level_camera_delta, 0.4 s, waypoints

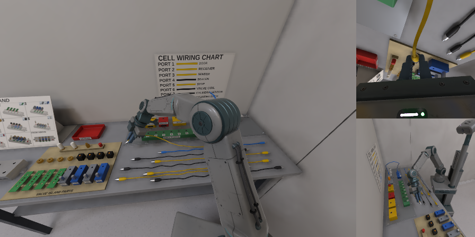R -261 482 443, -56 82 -14, 52 21 -83, 13. Base. Head 14 37. Camera 579, 0 61 79, 100 0 0

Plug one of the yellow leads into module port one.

R534450516537471474487 B500500500 E500500
